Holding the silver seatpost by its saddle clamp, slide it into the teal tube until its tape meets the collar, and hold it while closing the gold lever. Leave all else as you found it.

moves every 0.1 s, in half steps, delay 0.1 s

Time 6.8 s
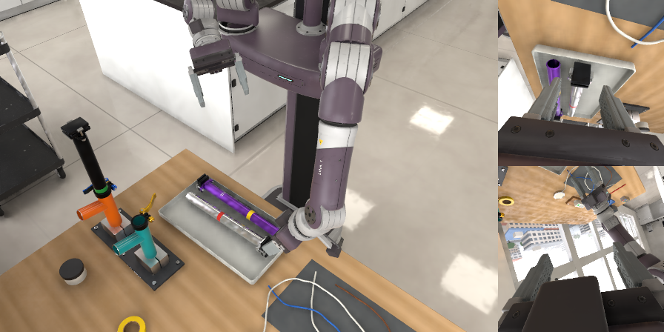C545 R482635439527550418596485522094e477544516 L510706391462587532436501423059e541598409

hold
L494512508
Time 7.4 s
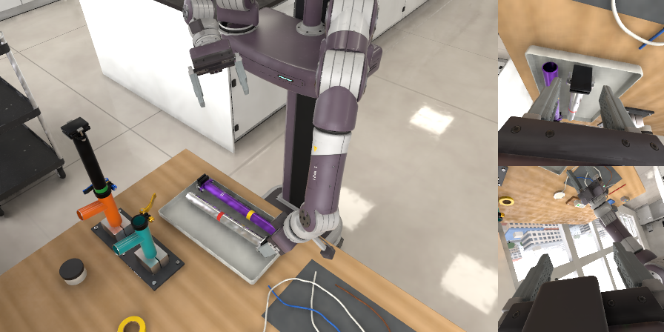C545 R482635439527550418596485522094e477544516 L507713393461586532436500423059e539602408

L481538517
L487528513
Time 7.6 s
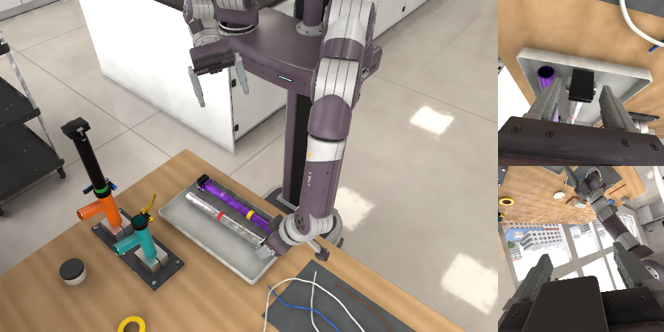C545 R482635439526550418596485522094e478544516 L505717395461586532436500423059e537606409

L490518511
L495508505
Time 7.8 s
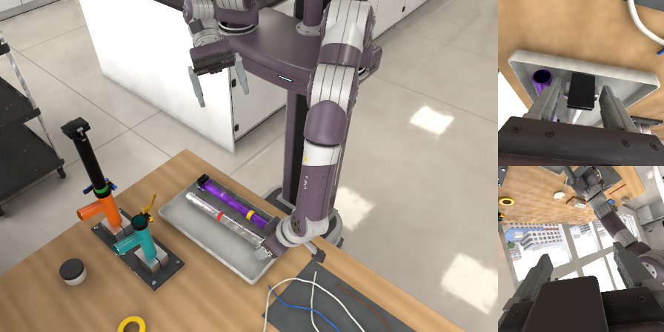C545 R482635439527550418596485522094e478544516 L503720396461586532436500423059e536609409

hold
L500498502
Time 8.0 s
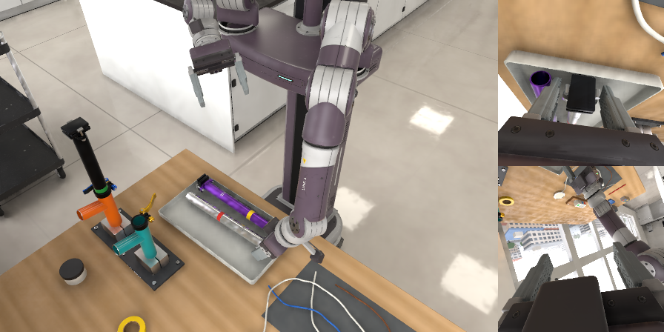C545 R482635439527550418596485522094e478544516 L503721396461586532436500423059e535611409

hold
R500498502500500500460 L500498502500500500460
R500498502500500500460 L500498502500500500460
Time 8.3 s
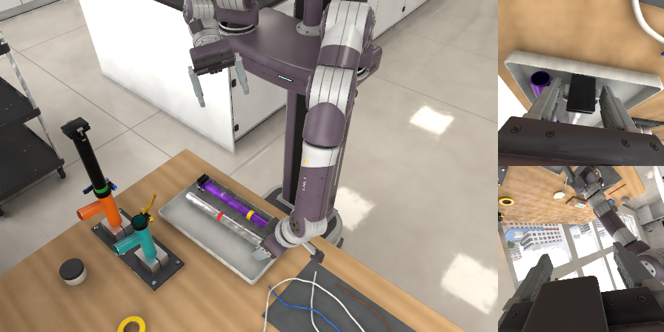C545 R482635439527551418596485522087e478544516 L503721396461586532436500423052e535611409

R499498504500500500460 L500498502500500500460
R499498504500500500460 L500498502500500500490
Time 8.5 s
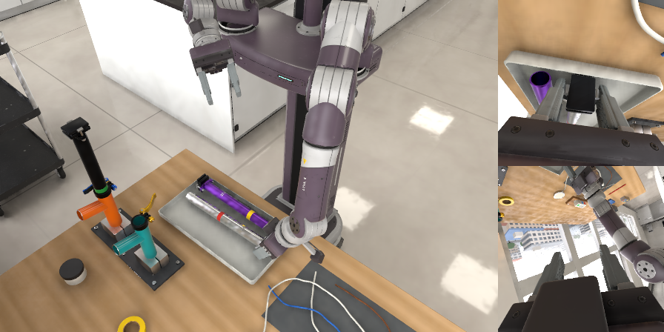C545 R482635439527551418596485522054e478544516 L503721396461586532436500423048e535611409

R501498504500500500460 L500498502500500500490
R500500502500500500481 L500498502500500500490
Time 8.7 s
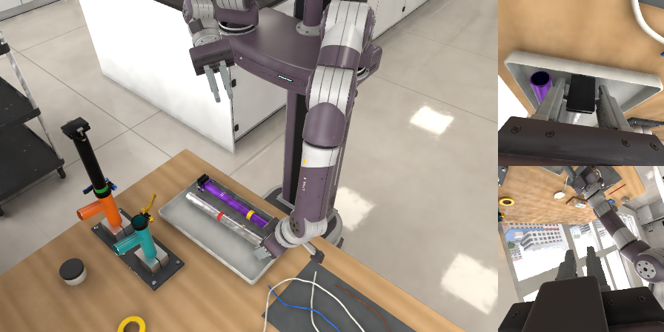C545 R482635439527551418596485522010e478544516 L503721396461586532436500423048e536611409

hold
hold
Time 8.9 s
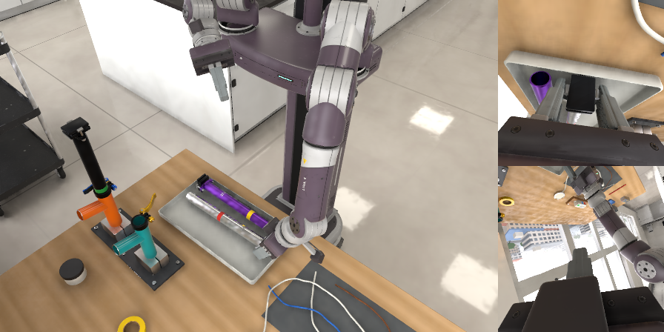C545 R482635439527551418596484522000e478544516 L503721396461586532436500423048e536611409

R499498504500502498500 L500494502
R494502501502508491500 L499480502
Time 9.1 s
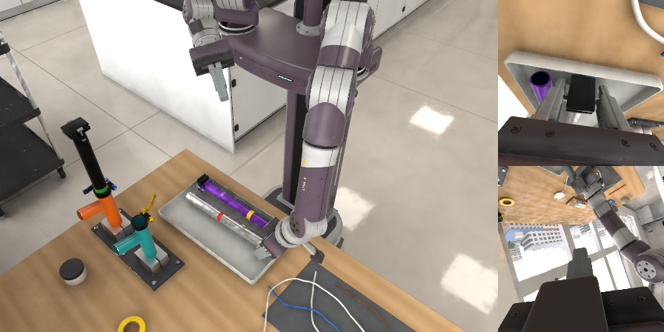C545 R482635439526551418596484521000e477544516 L503721396461586532436500423048e536611409

R485506497504514483500 L497462503
R474512496507524471500 L494442501
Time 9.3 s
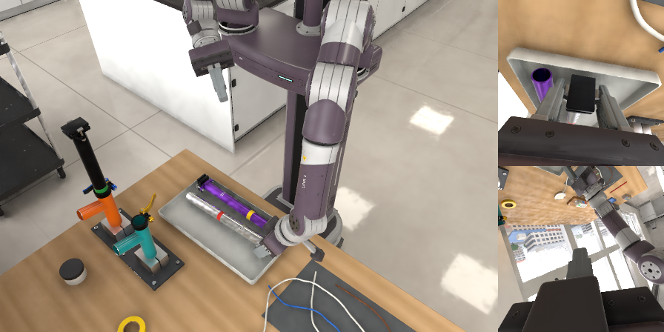C545 R481636439526550418596480518000e477544516 L503719396462587531436500423048e535609409

R464516496509532461500 L490424500499504502500
R460518495509534459500 L485418499489514505500
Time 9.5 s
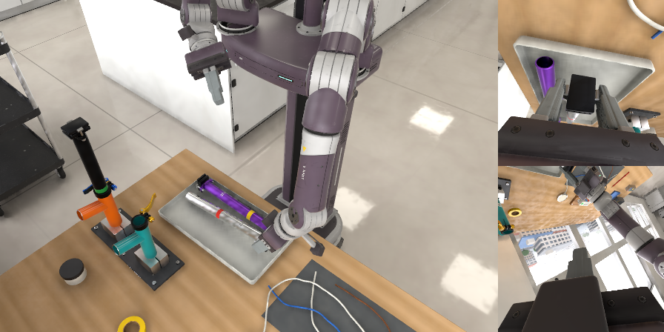C545 R478637438523550417594467507000e476545514 L502712396462587531436499423047e535604410

R459516493509534459500 L484418500477526508500
R462516495509536459500 L481416496471532509500e498430542
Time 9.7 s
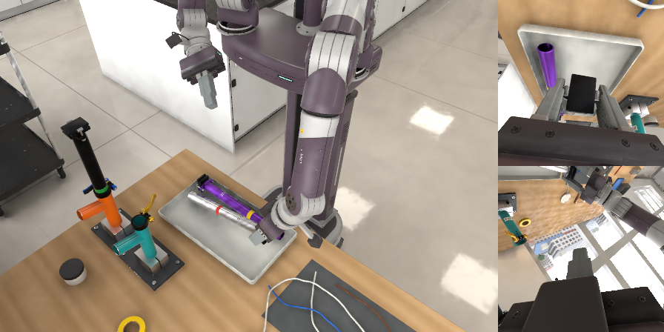C545 R472640437520549415585449490000e472547510 L500701396463589526428490431047e534591414

R462518497508536459500 L477416497470532511500e501434547
R462518497508534459500 L473414498470534511500
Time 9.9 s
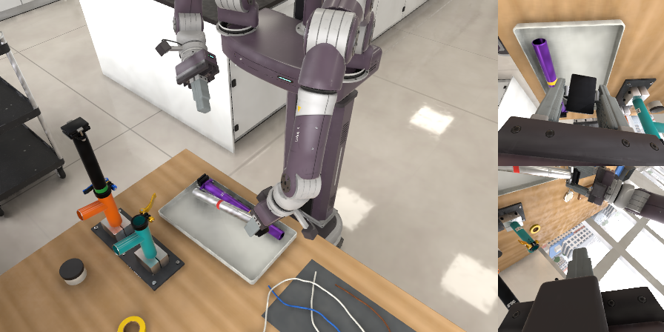C545 R469642436517549415577439481000e471548509 L498695395463590521423483439048e534587417

R460516495506536457500 L470412495470534511500
R460518495506536457500 L468412495470534511500
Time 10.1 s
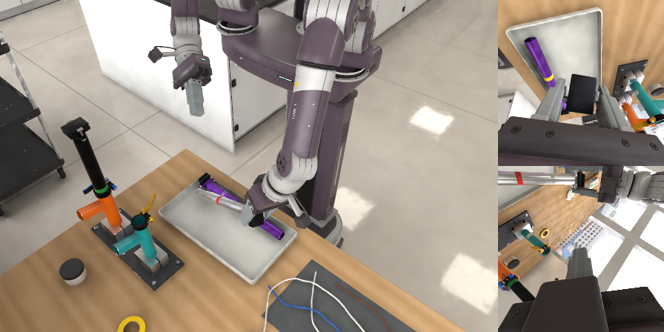C545 R465644435514549414563429470000e468550507 L495685395462591515416473452048e534579422

R460518495506536457500 L464410494470532511500
R462518495507536459500 L462408495469532510500
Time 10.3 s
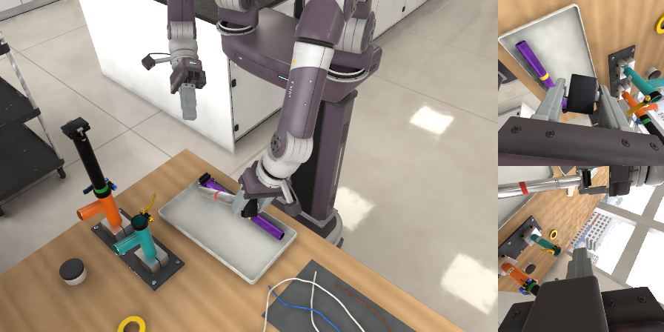C545 R460646434510549413546420460000e466552505 L492676394460591508412465467048e534572428

R462518495507536459500 L459408493469534510500
R462518495504536458500 L457410494470534511500
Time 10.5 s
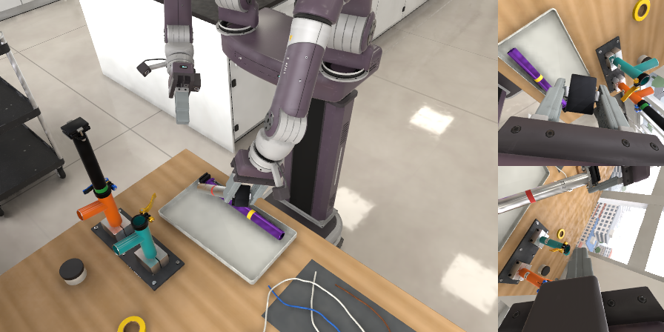C545 R456648434506550413527416454000e464553503 L487666393458591502410459483048e534566433

R460518495504536458500 L453410495470532511500
R460518495505534460500 L452414495470532511500
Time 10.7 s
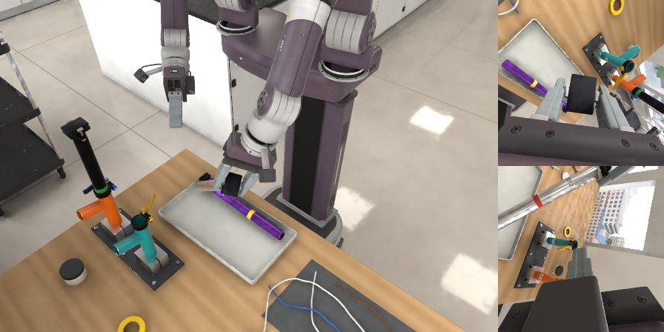C545 R451650433503550414506414450000e462555501 L483657392455589497411455500048e535561438

R460518495502536458500 L451414493470532511500
R462520497502538458500 L449414494468532512500
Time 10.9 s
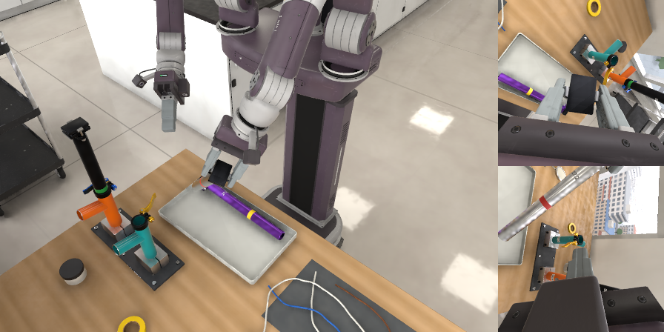C545 R447652432500551414485415449000e460557500 L477648392451587492413453517048e535557442

R462520497502536458500 L447418494468534512500
R462518495502536458500 L446422497470534511500
